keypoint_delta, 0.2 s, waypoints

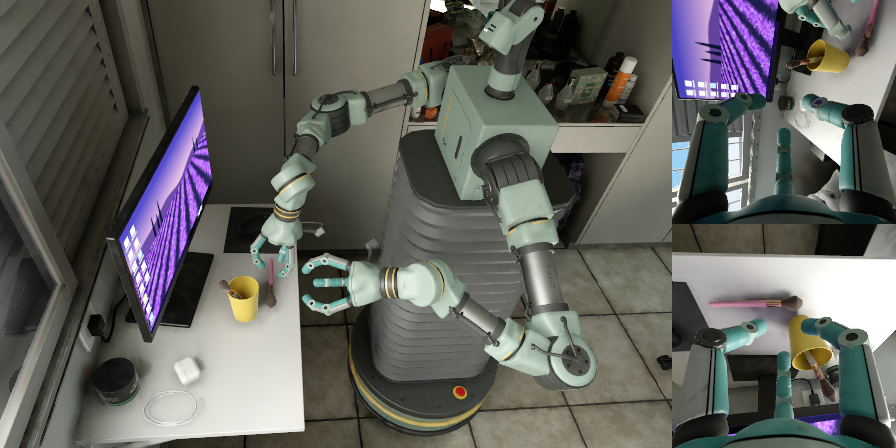R -91 921 804, -18 97 -15, -38 -21 -90, 45, tips 0 -31 146, 27 15 146, -27 15 146. L 3 791 643, -90 36 24, 43 66 62, 48, tips 0 32 147, 28 -16 147, -28 -16 147. Camera 1037, 4 69 72, 100 -6 0

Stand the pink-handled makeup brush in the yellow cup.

R498520494502502502497499495t500500500i500500500m500500500 L500500500498497497501503503t500500500i499500500m500500500
